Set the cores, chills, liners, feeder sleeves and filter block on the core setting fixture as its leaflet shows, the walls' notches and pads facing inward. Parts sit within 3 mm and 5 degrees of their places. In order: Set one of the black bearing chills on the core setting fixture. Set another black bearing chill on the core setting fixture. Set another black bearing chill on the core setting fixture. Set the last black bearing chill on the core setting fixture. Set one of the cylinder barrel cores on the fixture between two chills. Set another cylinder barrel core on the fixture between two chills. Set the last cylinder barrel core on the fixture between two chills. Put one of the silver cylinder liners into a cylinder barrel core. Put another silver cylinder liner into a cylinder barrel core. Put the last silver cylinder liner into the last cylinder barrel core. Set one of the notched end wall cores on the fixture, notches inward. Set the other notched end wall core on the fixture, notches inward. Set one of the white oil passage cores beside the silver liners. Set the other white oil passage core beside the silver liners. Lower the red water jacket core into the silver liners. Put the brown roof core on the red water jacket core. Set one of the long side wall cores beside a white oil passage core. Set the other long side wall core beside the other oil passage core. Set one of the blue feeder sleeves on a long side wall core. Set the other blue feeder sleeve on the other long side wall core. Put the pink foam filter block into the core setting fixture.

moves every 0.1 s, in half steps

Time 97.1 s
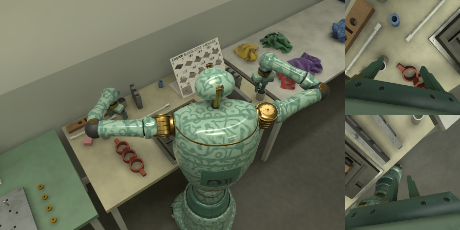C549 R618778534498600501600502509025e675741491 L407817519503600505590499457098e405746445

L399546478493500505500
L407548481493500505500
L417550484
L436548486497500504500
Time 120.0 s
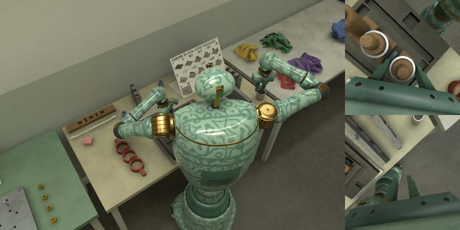C549 R618778535498600501599502510025e675741491 L491822518531594486456501410066e424789476

R525514555509486505540 L498442500498496502500
R531536569511484507540 L490426501499492504500
R534552576513482506537 L474420501497482508500
R536560578513480506500 L454418502496470515500e467424508
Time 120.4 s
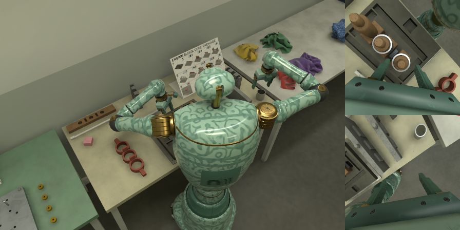C549 R624784550493599508597505522098e675745492 L488807518528595487463498407066e420778481

R536564576515480504500 L440418501496458519500e465418496
R536566576515480504500 L430420501497450523500e464414484
R533566574515482504500 L421426500497444525500
R533570574515482504500 L417432496499442524500
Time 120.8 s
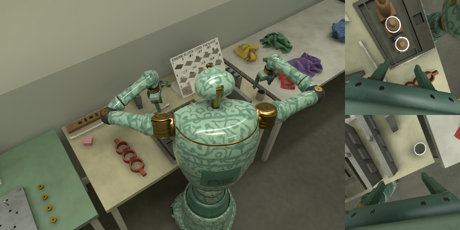C549 R632798566488598515593506537098e673750495 L474790518516599493499494400066e412760478

R531572573515484504500 L421444496501444522500
R531574571517484504500 L427456495502446520500
R531576569517484504500 L439472495504454518500
R530576565514484502500 L453484494504466514500
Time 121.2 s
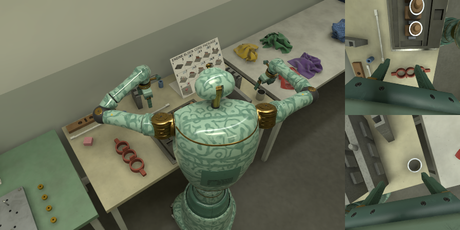C549 R639814582482596523587505549098e669757500 L458780517503600499537498407066e408749469

R525572555512488501500 L473494497501482508500
R520566546510490501500 L492498499500494502500
R514556533508492501500
R508544519
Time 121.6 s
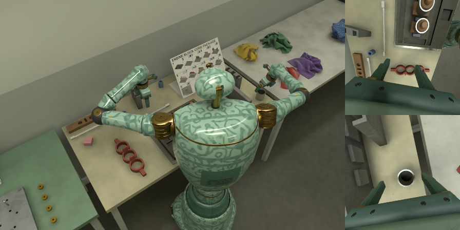C549 R643829592479594527583502556098e664764506 L455780517500600500545500411066e408748467

R505524507504500500500
R500508502
hold
hold
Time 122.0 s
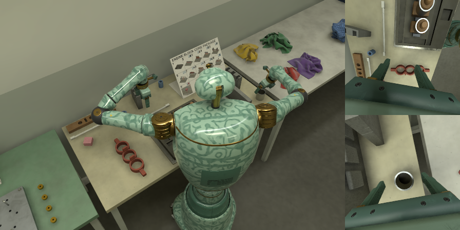C549 R644832593479594528583501556098e663766507 L455780517500600500545500410066e408748467

R500512502502500500500
R500528502
R500538500502500500500
R500538500e493510505
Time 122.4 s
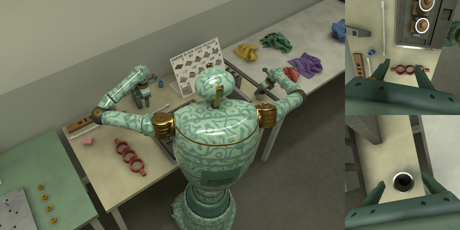C549 R644836594479593529583501556098e661769507 L455780517500600500545500410066e408748467

R500534500
R500524500
R500514498
hold
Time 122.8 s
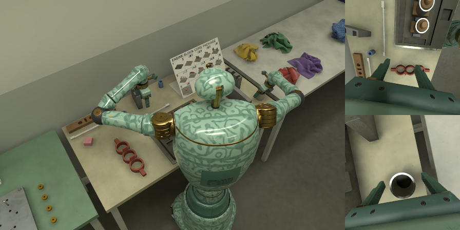C549 R644843594479593530583500556098e660770508 L455780517500600500544500410066e408748468

hold
R500498500500500500460
R500498500500500500460
R500498498500500500460
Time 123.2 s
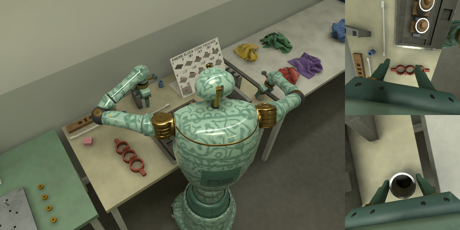C549 R644843594479593530583500556058e660770508 L455780517500600500544500410066e408748468

R500500498
hold
hold
hold
R500480500
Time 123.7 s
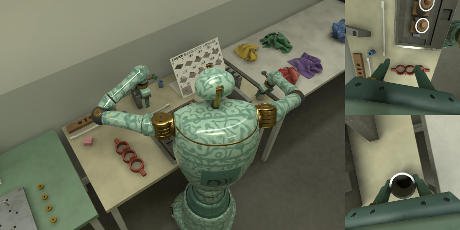C549 R644843594480593530583500556058e660770508 L455780517500600500544500410066e408748468

R498458498
R491434495500498500500
R482420486500494500500
R469410478500488500500
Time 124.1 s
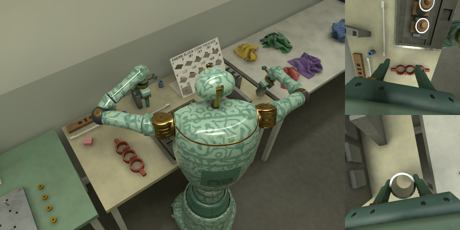C549 R642831592479593529582500558058e664765506 L455780517500600500544500410066e408748468

R456406471500484500500
R447408466500480502500
R441412461500478502500
R436416458498476502500
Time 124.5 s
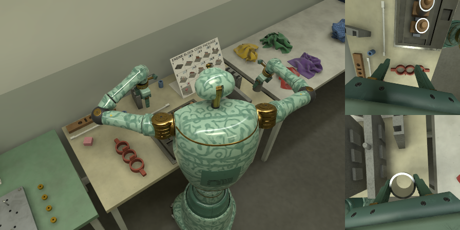C549 R630810584475593526571500570058e668758502 L455780517500600500544500410066e408748468

R434422456498476500500
R434434456500476500500
R439446459500478502500
R449464464498482502500
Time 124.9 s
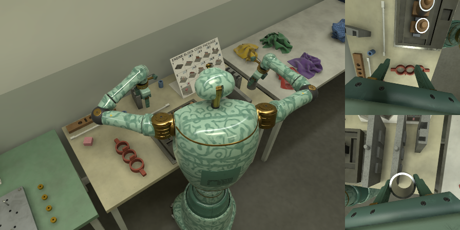C549 R616798575471593521559500581058e669754501 L455780517500600500544500410066e408748468

R458480473498484502500
R476490485
R491494493
hold
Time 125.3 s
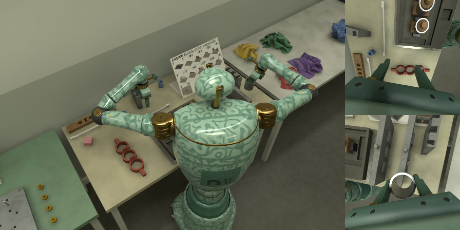C549 R612796572469593519555501584058e669754502 L455780517500600500544500410066e408748468

hold
hold
B499499505
B498497516
B496494528
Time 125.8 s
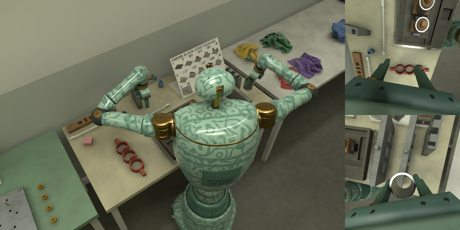C549 R610796573469593518553501585058e668754504 L454780515500600500546500411066e408748464

B495492538
B493490548
B492488557
B491486566
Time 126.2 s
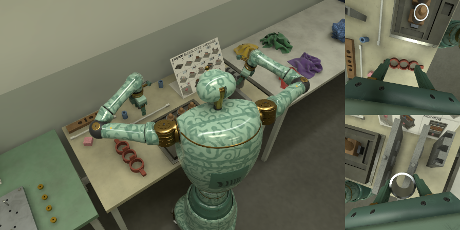C549 R595796578467593514541501591058e663754518 L449780499500600500558500419066e410748443

B490485572
B490484575
B490483578
B490483578
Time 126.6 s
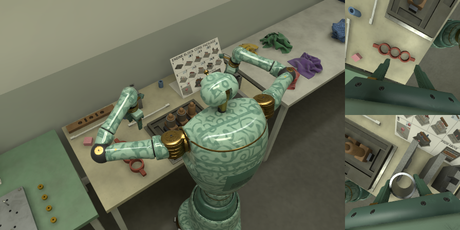C549 R570796583465593506519501598058e649754539 L445780473500600500575500433066e419748410

B489483579
B490484575
B490485571
B491486564
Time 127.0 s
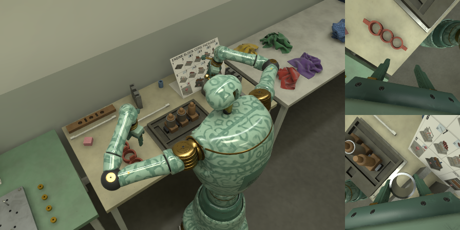C549 R545796581464593498497501600058e632754556 L448780447500600500588500452066e437748379

B492488557
B494490548
L500500498 B495492537
B496494526
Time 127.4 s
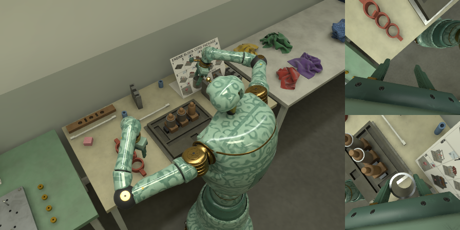C549 R528796578465593493482501598058e618754566 L452780430500600500594500466066e452748361

B498497515
hold
hold
hold
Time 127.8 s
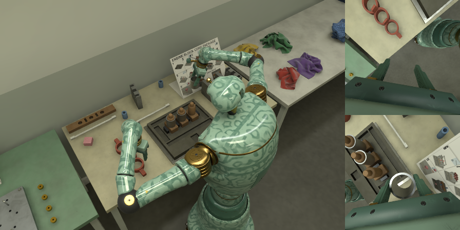C549 R526796577465593492479501598058e616754567 L453780427500600500595500468066e455748358

hold
R499494476500494500500
R494492450500486500500
R489486431500478500500
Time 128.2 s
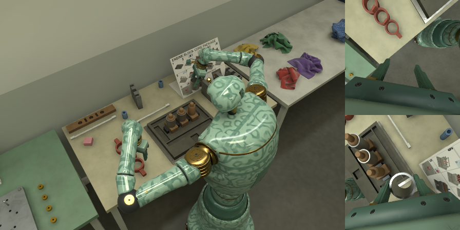C549 R525796572465593490475501597058e615754567 L453780427500600500595500468066e455748358

R488482419500474500500
R487480409500472500500
R486480403500470500500
R487488411500472502500
